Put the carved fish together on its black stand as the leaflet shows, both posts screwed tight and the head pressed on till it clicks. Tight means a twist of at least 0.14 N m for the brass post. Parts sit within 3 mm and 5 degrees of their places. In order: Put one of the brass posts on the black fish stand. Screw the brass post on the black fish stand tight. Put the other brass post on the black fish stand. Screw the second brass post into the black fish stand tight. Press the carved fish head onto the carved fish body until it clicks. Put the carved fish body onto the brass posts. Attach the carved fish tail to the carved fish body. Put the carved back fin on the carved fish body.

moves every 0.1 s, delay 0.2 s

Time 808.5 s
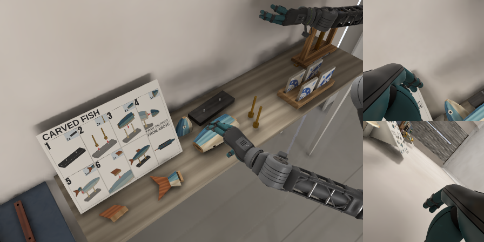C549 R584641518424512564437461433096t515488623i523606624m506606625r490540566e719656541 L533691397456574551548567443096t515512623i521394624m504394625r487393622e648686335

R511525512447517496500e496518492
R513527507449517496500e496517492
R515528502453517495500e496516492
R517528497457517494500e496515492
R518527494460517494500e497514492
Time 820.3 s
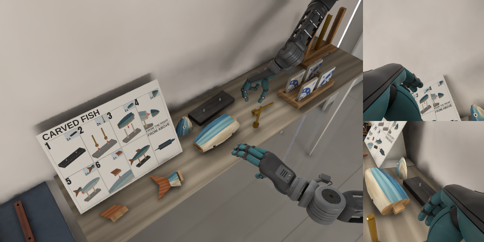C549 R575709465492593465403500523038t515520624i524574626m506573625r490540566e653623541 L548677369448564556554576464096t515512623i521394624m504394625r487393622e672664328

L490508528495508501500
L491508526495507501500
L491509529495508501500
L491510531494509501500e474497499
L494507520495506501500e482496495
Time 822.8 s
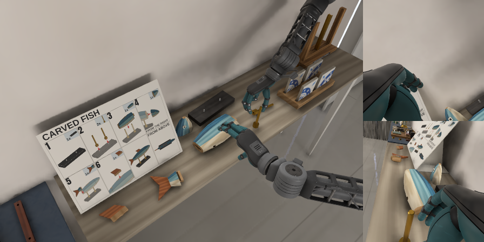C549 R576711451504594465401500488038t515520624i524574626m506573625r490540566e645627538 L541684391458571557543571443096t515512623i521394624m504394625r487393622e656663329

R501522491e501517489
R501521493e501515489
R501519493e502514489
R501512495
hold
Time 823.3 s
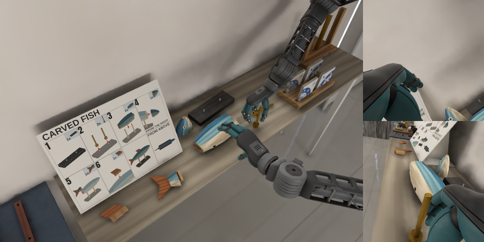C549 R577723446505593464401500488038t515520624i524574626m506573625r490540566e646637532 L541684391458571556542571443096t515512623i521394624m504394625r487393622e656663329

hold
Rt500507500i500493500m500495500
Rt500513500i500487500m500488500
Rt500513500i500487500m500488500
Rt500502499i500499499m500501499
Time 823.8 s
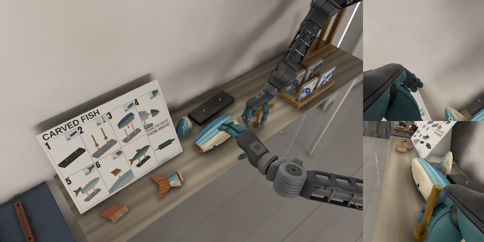C549 R577725446504593464401500488031t515524625i524570626m506570625r490540566e646637531 L541684391458571557542571443096t515512623i521394624m504394625r487393622e656663329

Rt500509497i499496498m500498498r500501498
Rt501516495i499493497m500494497r500500497
R500500500t501517494i499490497m500491497r500500497
Rr500500497
Rt502517494r500500497
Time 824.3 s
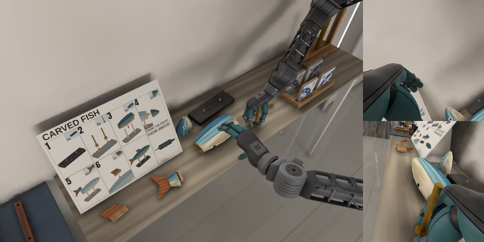C549 R577725446505593464401500488017t515532624i524563625m506564624r490540564e647637531 L541684391458571557543571443096t515512623i521394624m504394625r487393622e656663329

Rt502517495i498491497m499491497r500500497
Rr500501497
R499498500
R497488501500501500500r500501497
R492477502500502500500
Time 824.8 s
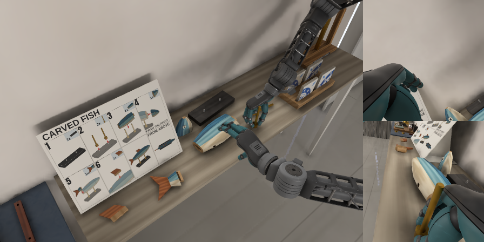C549 R577725446505593464401500488016t515532624i524562625m506564625r490541559e646637531 L541684391458571557543571443096t515512623i521394624m504394625r487393622e656663329

R480472506500504500500
R469472510501507501500r500501499
R467478510501507501500
R471485508501507500500
R473489508501506500500
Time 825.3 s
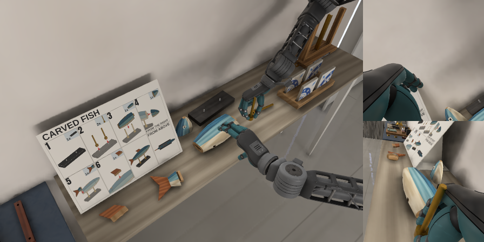C549 R567713449501594465400499496016t515532624i524562625m506564625r490542556e642633534 L541684391458571557542571443096t515512623i521394624m504394625r487393622e656663329

R473491507501506501500
R474493508501506501500
R476495507501506501500
R474497508501506501500e489504494
R471498508501507501500
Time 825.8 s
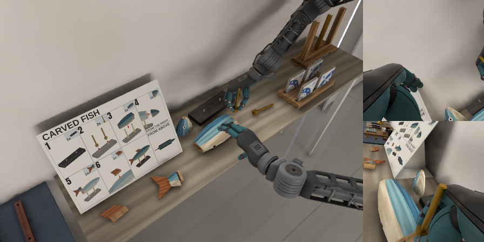C549 R552708453496594467400499508016t515532624i524562625m506564625r490543556e637635531 L541684391458571556543571443096t515512623i521394624m504394625r487393622e656663329

R473499508501506501500
R476501507501505500500
R472505509501507501500
R466509510501508501500
R469511508501507501500
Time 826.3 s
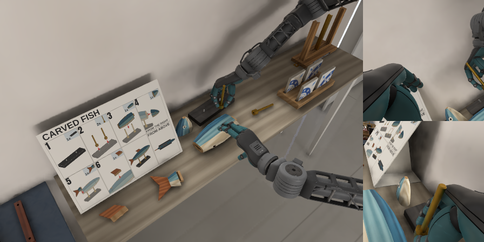C549 R538708458492595469402498518016t515532624i524562625m506564625r490543556e631639526 L541684391458571556543571443096t515512623i521394624m504394625r487393622e656663329

R475510507501506501500m500490496r500501500
R486509505
R494508502
R498504500500501500500
hold
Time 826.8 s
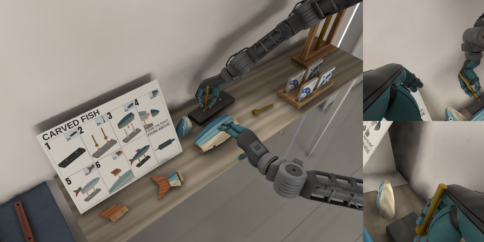C549 R525714461488595471404497528016t515532624i524562625m506564625r490543556e626643519 L541684391458571556543571443096t515512623i521394624m504394625r487393622e656663329

R500499500
hold
hold
R500502500
R500504500
R500505500
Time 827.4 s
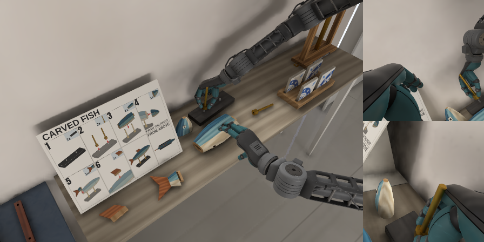C549 R525715461488595471404497529016t515532624i524562625m506564625r490543556e626644519 L541684391458571557543571443096t515512623i521394624m504394625r487393622e656663329

R500504500
R500504500
R500504500
R500503500
hold
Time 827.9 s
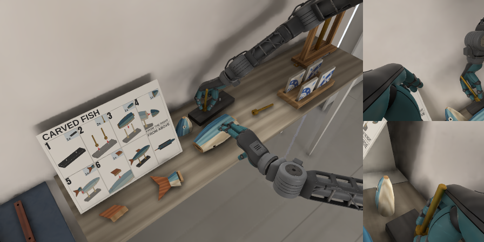C549 R525717461488595471404497529016t515532624i524562625m506564625r490543556e626645517 L541684391458571557543571443096t515512623i521394624m504394625r487393622e656663329

hold
hold
R500502500
R499504501t502513496i499494498m500492496e498498501
R498504501497500500500t501504499i500498500m500497499
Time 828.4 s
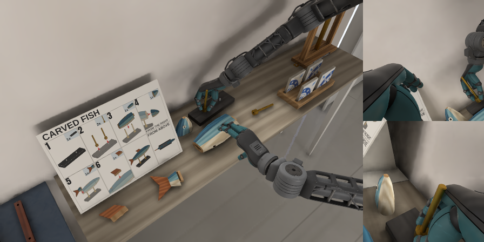C549 R525718461488595471404497529016t515532624i524562625m506564625r490543556e626645517 L541684391458571557542571443096t515512623i521394624m504394625r487393622e656663329

R497502503493500500500t500499500i500501500m500501500
R497502504492499500500t500498500i500504500m500504500
R497502504493500501500t499497500i500506500m500506501
R497501503495500501500t499494500i500506501m500506501r500498504
Rt499495500i500505501r500497506
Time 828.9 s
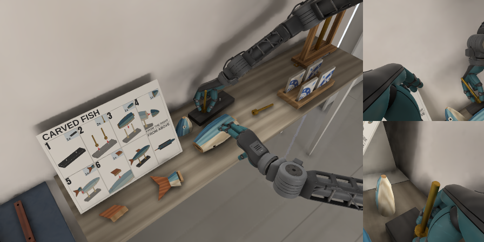C549 R524719462488591461404499529025t516527624i524566625m506567625r490543556e626644519 L541684391458571557543571443096t515512623i521394624m504394625r487393622e656663329

Rt499495500i500503500r500497507
Rt499498500r500499505
Rt500502500i500499500m500499500r500500504
Rt501509499i500495499m500497499r500500502
R500499500t500505500i500496500m500496500
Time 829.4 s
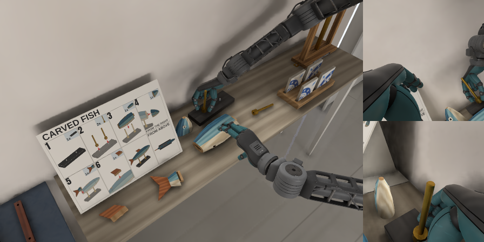C549 R524719462487591460404499529034t515522624i524570625m506570625r490540565e626643519 L541684391458571557543571443096t515512623i521394624m504394625r487393622e656663329

Rt500507498i500497499m500497499
Rt501514496i499495499m500494498r500500497
Rt502521494i499492498m500492497
Rt501514496i499495498m500495498r500500497
Rt501515495i499494498m499494498r500500497
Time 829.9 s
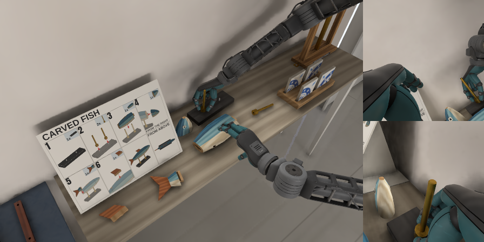C549 R524719462488591460404500529018t515532623i523564624m506565624r490540563e626643519 L541684391458571557543571443096t515512623i521394624m504394625r487393622e656663329

hold
R500499500500502500500t501517495i499491498m500491497r500501497
R500499500500507500500r500501497
R501500498500523499500i499490498m500490497
R503501497500541500500t502518494m499489497r500501498e520535458
R504501497500552500500
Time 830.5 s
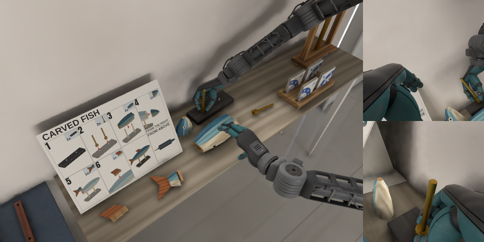C549 R523719463484591461407500537017t515532623i523563625m507565624r490541558e629648515 L541684392458571557543571443096t515512623i521394624m504394625r487393622e656663329

R504501498500557500500
R503501498500559500500r500501499e487521424
R503502497500560500500e468504432
R502501497500558500500e456492437
R501501497500556499500
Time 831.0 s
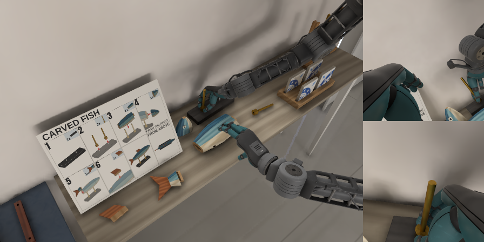C549 R524719462457590495491501600016t515532623i523563625m506564625r490543556e626661480 L541684391458571556543571443096t515512623i521394624m504394625r487393622e656663329

R502501496500541499500t501510497i499496499m500495498
R502501497501517499500t500501500i500501500m500501500 L500500500
R502501501501490499500t500498500i500502500m500502500
R501501504500464500500t500496500i500504500m500504500e532518542
R501501505500449500500t500495500i500505500m500505500r500499502e542518564
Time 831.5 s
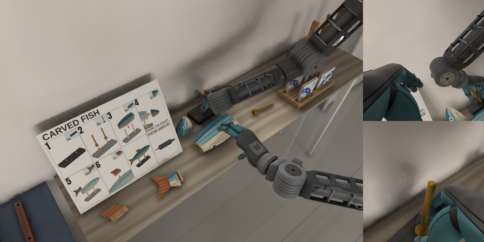C549 R524719462462590519544500590019t514530624i523564625m506565625r490543556e614656464 L541684391458571556542571443096t515512623i521394624m504394625r487393622e656663329

R501500504501442500500t500494500i500505500r500499505e540507573
R499499502501440500500r500499505e531494575
R498499502500440500500r500499506
R497499502499442500500t500504500i500496500m500496500r500499506e505471570
R497499500499445500500t500504501r500499504
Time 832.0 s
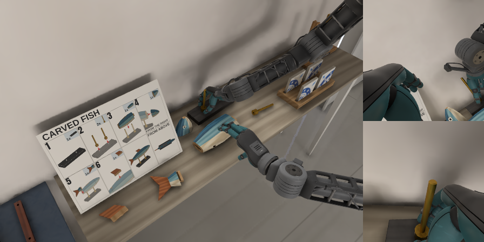C549 R524720463466591477443500582032t515523624i523570625m506570625r490541562e631657500 L541684391458571557543571443096t515512623i521394624m504394625r487393622e656663329

R497498500499452501500
R499498501499472501500t500504500i500496500m500497501
R500498501499496500500t500501499i500501500m500501500e497493507
R502500497499522500500t501507498i500498499m500499499r500500499e512518482
R503500497499542500500t501514496i499495498m500495498r500500497
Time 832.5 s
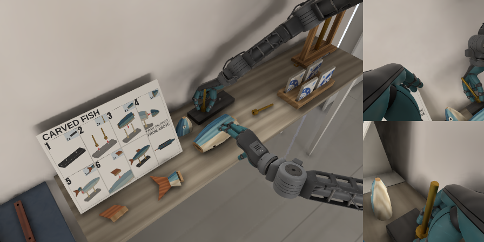C549 R523719463486591461405500532022t515527625i523564625m506565625r490540566e626644518 L541684391458571557542571443096t515512623i521394624m504394625r487393622e656664329

R504501498500553500500t502522493i499490497m500490496e515539441
R502500498500558501500t502520494r500500497e500532431
R501500498500560501500t502518494i499492498m500489496r500500497
R502500497500560500500e468506429
R501500496501558499500r500500497e455491436
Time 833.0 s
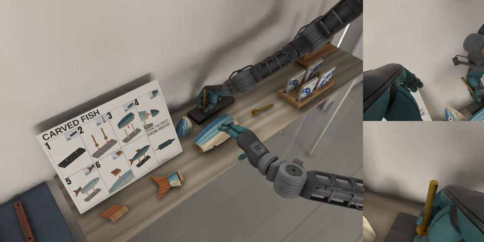C549 R524719463459590487472501596016t515532623i523562624m506565624r490540562e629660488 L541684391458571556543571443096t515512623i521394624m504394625r487393622e656663329

R500500497501555499500i499493498m499490496e450481438
R501500496500539499500t501509497i500497499m499495498r500500499
R501500497500515499500t500500499i500501500m500501500r500500502
R501500502501487500500t500498500i500503500m501502500r500500502
R501500504501462500500t500496500i500504500m501504500
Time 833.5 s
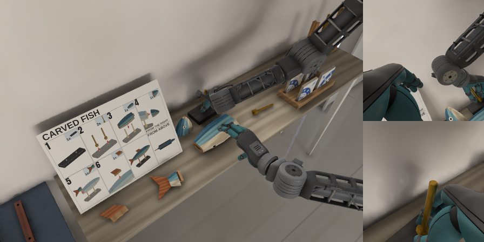C549 R524719462462591519546501589017t515532623i524562624m506565625r490540559e611654464 L541684391457571556542571443096t515512623i521394624m504394625r487393622e656663329

R501500505500448500500e541515565
R500500505500442500500m500502500e536503575
R498499503501440500500e528490576
R498499502500440500500
R498499502500442500500e503468568
